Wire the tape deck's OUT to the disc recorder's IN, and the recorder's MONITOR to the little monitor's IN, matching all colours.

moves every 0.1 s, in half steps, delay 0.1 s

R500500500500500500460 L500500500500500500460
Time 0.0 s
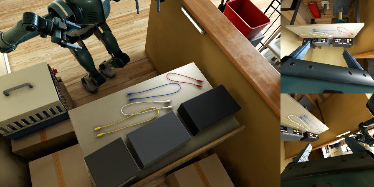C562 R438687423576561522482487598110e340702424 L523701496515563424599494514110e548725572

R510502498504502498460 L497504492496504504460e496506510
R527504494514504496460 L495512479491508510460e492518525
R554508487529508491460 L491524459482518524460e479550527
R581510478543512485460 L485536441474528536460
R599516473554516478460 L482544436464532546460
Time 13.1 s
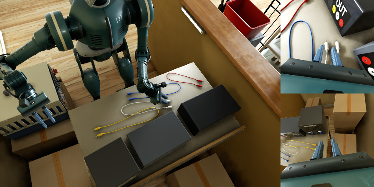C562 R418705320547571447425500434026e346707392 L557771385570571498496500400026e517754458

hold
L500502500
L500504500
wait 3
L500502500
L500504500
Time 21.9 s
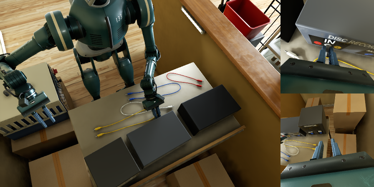C562 R418705320547570447425500434026e346707392 L543765353536571440414500449011e534751457

hold
L510498484
L505498493497500500500
L500500500498500501500
L498500501500500500500
L498500501
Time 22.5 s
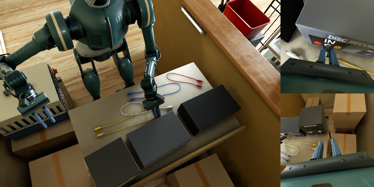C562 R418705320547571447425500434026e346707392 L543765353535571440414500449011e534751457

hold
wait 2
L500500500
L502500496497500500500
L505498491
L507498486496500498500
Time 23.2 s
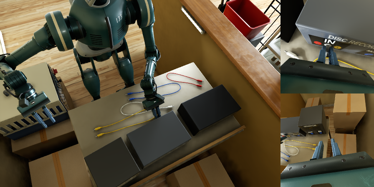C562 R418705320547571447425500434026e346707392 L543765353536571440414500449011e534751457

L510498484
L510498481495500497500
L512498480
L512498483
L505498493497500500500
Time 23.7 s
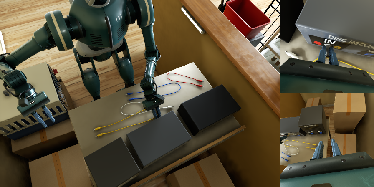C562 R418705320547570447425500434026e346707392 L543765353536571440414501449011e534751456

L498500501498500501500
L497500503
L497500503500500500500
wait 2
L500500500500500500500
L502500496
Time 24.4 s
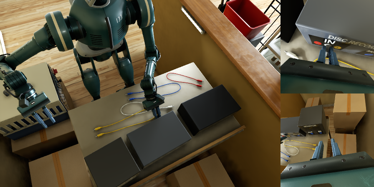C562 R418705320547571447425500434026e346707392 L543765353536571440414500449011e533751457

L505498491497500500500
L507498486496500498500
L510498484
L512498480
L512496480497500500500
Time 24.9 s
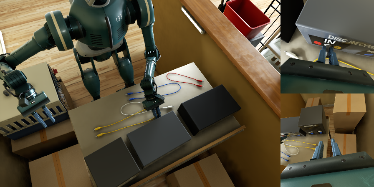C562 R418705320547570447425500434026e346707392 L543765353536571440414500449011e533751456

L512496480501500502500
L510496481497498500500
L509496482492496496500
L509496482491500495500
L509496482492506496500
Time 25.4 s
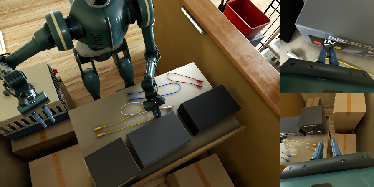C562 R418705320547570447425500434026e346707392 L544766353536573442415501448011e533751455

L509498482488504495500
L509498482486500493500
L509498482491498495500
L506498485497500500500
L501498494501500502500
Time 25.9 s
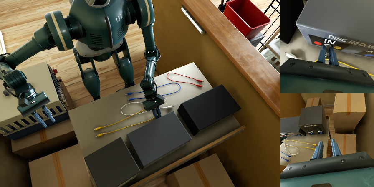C562 R418705320547570447425500434026e346707392 L544765353537570439414501449011e533751457

L495500504503500503500
L494500505
hold
hold
R515508503499494496474
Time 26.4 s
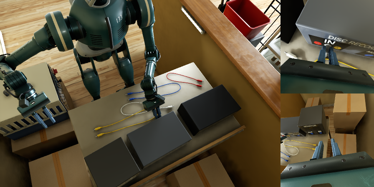C562 R418705320547571447425500434026e346707392 L544765353536571440414500449011e533751457

R535518508497484490500
R566530513494472484500
R589538517493464479500
R605542517494462477500
R609542519493462479500
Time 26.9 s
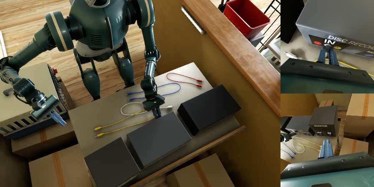C562 R437713323568560459444507417000e349713391 L544765353536571439414500449011e533751457

R614540522493462482500
R613536521494466487500e554540458
R615534517495468491500
R618530514496470495500
R617526512497472500500
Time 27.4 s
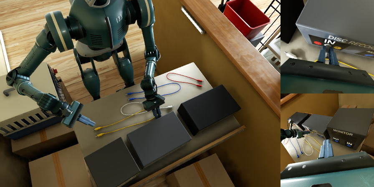C562 R467723327584551480472507404000e364722380 L544765353536571439414500449011e533751457

R617524510498474504500
R617522507498476507500
R616520505498480510500
R613520502499482511500
R614520499499484511500
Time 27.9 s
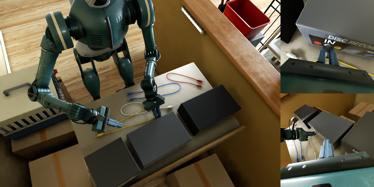C562 R497729329583556497492505400000e392727366 L544765353536571439414500449011e533751457

R614522499499486514500
R612522501499488514500
R614524497497490515500
R612526491497490515500
R602526483496490514500
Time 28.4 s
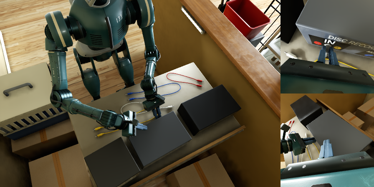C562 R527736328575566505504504400000e423721359 L544765353536571439414500449011e533751457

R589526476495490509500
R568524475495490507500
R542518481495494504500
R519518489
R506522495498500501500
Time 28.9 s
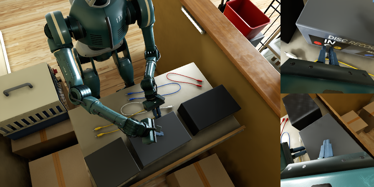C562 R543742323571570508511500401000e442712360 L544765353536571439414500449011e533751457

R500528500
R498530501
R498524501
R498514501
R500510503
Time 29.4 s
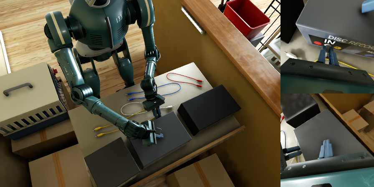C562 R543747323571570508511500401000e443714361 L544765353536571439414500449011e533751457

R500512503500500500500
hold
hold
R497516503
R494518502
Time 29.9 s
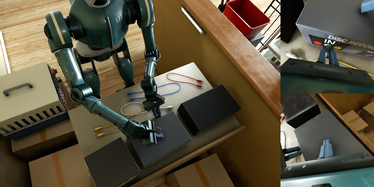C562 R543747323571570508511500401000e442714361 L544765353536571439414500449011e533751457

R494520502
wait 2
L497500503
L499500498500500500500
L502500493499502498500
L507498489497502500500
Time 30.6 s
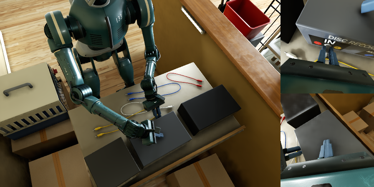C562 R543747323572569507511499401000e442715361 L544765353537571439414500449011e533751457

L509498485497502500500
L510498484
L510498481
L510498484
L504500492497500500500
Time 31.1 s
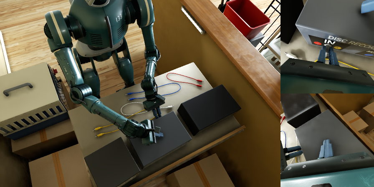C562 R543747324572569507511499401000e442715361 L544765353536571440414500450011e533751456

L498500501500500500500
L497500503e505500503
hold
L498500501
hold
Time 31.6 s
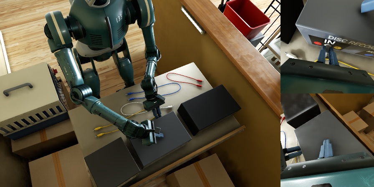C562 R543747323572569507511499401000e442715361 L544765353536571439414500449011e534751456

L498500501501500502511
hold
hold
hold
R497518500 L501500502
R497512500 L498492504
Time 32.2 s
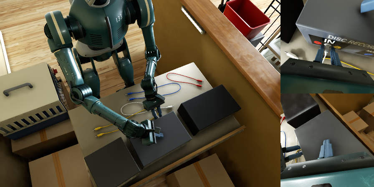C562 R543747323572569507511499401000e442715361 L543765353535572440414500449022e534751457

R497502500 L496480508
R497488500 L495456509
R500470500 L495438507
R501458502 L495438504
R500460500 L498452501
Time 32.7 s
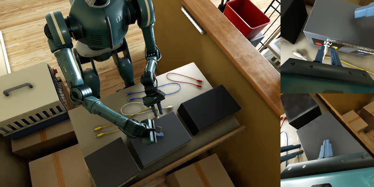C562 R543742323571570508511500401000e442713360 L542754355535572440414500449022e534750454

R500470500 L500476500
R502478499 L500492500
R500490500
L500500500
R500500500
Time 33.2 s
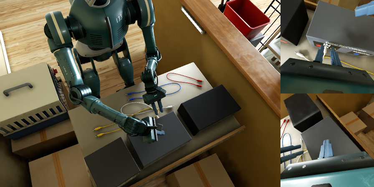C562 R543737323570571508511500401000e442711359 L542750355535572440414500449022e535750452

hold
L501502502500498500504
L506506508500492500500
L514514520503482500500
L522522533504466502500
L531526544506450501500
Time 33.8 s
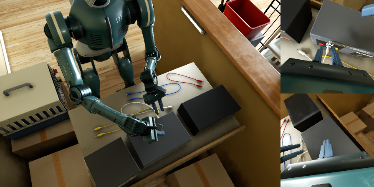C562 R543737323571570508511500401000e442711359 L545753359543573446421500438026e532751453

L537528547504442499500
L540526545502438499500e474504493
L542524541497438497500
L545520535496438495500
L542514532496442495500
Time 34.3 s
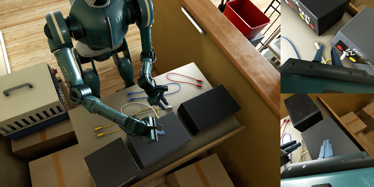C562 R543737323571570508511500401000e442711359 L556760371565572477466501406026e525752451

L537506526496448495500e473494473
L524500519497460497500e464494472
L510496512500472497500e461494475
L504496507502486499500e474496485
L501498502
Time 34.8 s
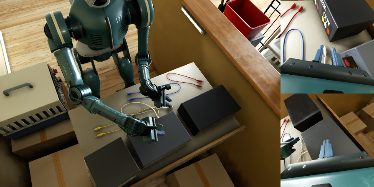C562 R543737323571570508511500401000e442711359 L561760375571570499498500400026e517750445

hold
hold
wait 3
L503516500
L507532499500498500500
L508544501
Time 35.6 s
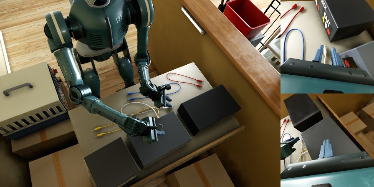C562 R543737323571570508511500401000e442711359 L562762375571570499498500400026e517751446

L508546501
L504542502
L501534502500500503500
L500522500
L500512500500500500500
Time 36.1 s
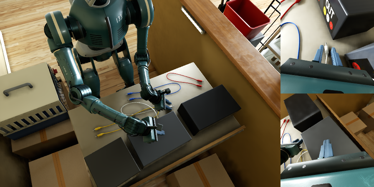C562 R543737323571570508511500401000e442711359 L563772376571571499499500400026e516751449

hold
hold
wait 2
L500502500501500502474
hold
L500502500
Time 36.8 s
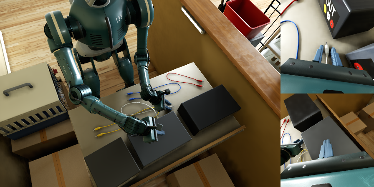C562 R543737323571570508511500401000e442711359 L563773375571571499499500400018e516751448

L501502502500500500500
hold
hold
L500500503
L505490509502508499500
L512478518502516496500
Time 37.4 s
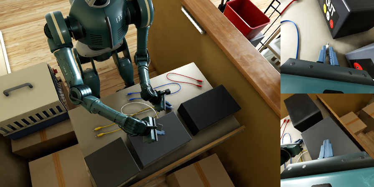C562 R543737323571570508511500401000e442711359 L563773376571571499499500400011e516752450

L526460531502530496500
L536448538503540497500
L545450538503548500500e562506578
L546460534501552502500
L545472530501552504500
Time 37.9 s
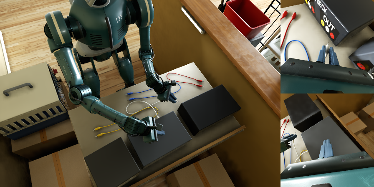C562 R543737323571570508511500401000e442711359 L571762384568570477465502406012e529754468

L540484524499552506500
L535492518498554504500
L531498513500554503500
L528504508500550503500
L525510505498546501500
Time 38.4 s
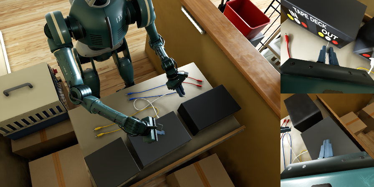C562 R543737323571570508511500401000e442711359 L581758389547571448425501433011e545747488

L518510503498536501500
L510506502498524501500
L504504502500512500500
hold
hold
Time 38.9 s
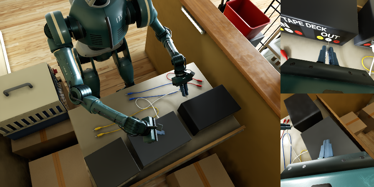C562 R543737323571570508511500401000e442711359 L585760390533571438412500453011e551742495

L500500500500500500500
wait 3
L502508493
L505516488
L506522485
L506522485
L506518485
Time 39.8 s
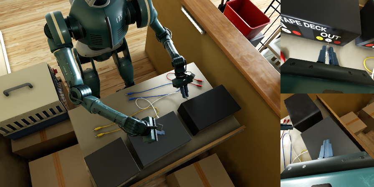C562 R543737323571570508511500401000e442711359 L586763387533571438412500453011e551743492

L505510488500498500500
L505504491
L507500489
L505500491
L507498489
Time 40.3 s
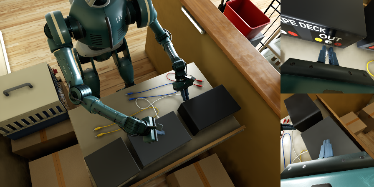C562 R543737324571570508511500401000e442711359 L587766385533572439412500452011e551744490

L507498489
hold
hold
hold
L508494488
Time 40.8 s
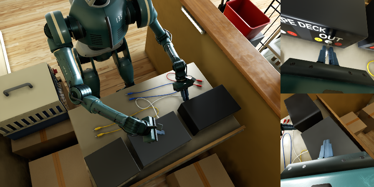C562 R543737324571570508511500401000e442711359 L587766385533572439412500452011e551744489

hold
L507492486
hold
hold
L510488484
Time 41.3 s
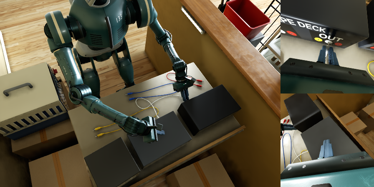C562 R543737324571570508511500401000e442711359 L587767385533573440412500452011e551744489

L510486481492502496500
L513484479
L515482480491500495500
L516482479492498494500
L517482480
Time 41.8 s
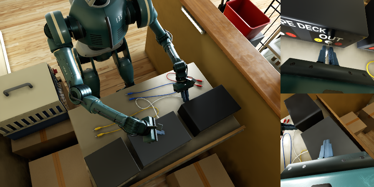C562 R543737323571570508511500401000e442711359 L587766383531572438411499454011e552744487

hold
hold
hold
hold
L511490488495494497500
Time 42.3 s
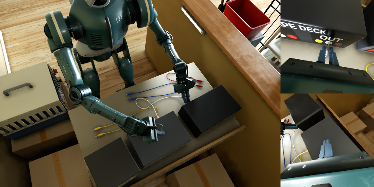C562 R543737323571570508511500401000e442711359 L588765381532571438411500454011e552744486

L510490487495492497500
L508490485495490497500
L507490486496492495500
L508490488496494495500
hold
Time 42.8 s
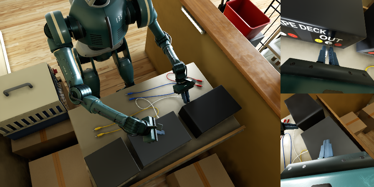C562 R543737324571570508511500401000e442711359 L587765381536572440414500449011e550746484

hold
L510490487
hold
L510492484495498497500
hold
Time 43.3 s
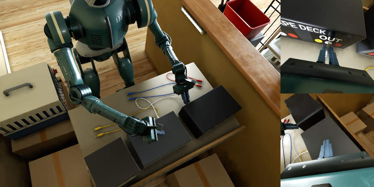C562 R543737324571570508511500401000e442711359 L587765380537571440415500448011e550746483

hold
hold
L505486496495498497500
L501480504
L490482519495496497500
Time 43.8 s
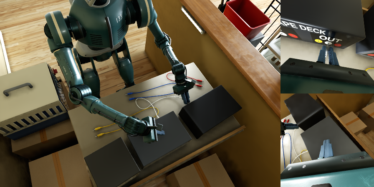C562 R543737323571570508511500401000e442711359 L588763380538570440415500447011e550746483

L478494533497494500500
L472510539501494502500
L474522537504494502500
L480526529
L487522519501498502500
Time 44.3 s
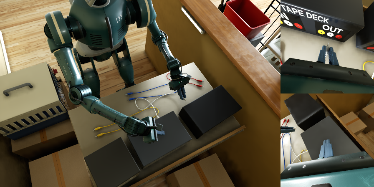C562 R543737323571570508511500401000e442711359 L582766388540570442418500443011e544747491

L495514509
L498512504
L498516501
L498522501
L500518500
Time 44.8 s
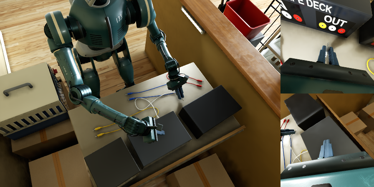C562 R543737323571570508511500401000e442711359 L581770390540571442418500443011e541747493

L500514500
hold
hold
hold
L500506500501500502515
hold
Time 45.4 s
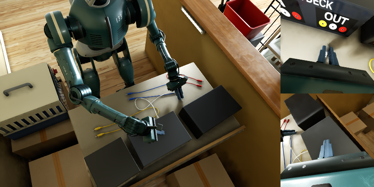C562 R543737323571570508511500401000e442711359 L581771390541571442418500443012e541748494

hold
hold
hold
hold
L500494500
L498482501
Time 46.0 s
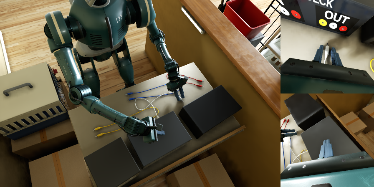C562 R543737323571570508511500401000e442711359 L581772390540571442418500443026e541748493

L497466505
L496452508
L495452507
L495462504
L498476504
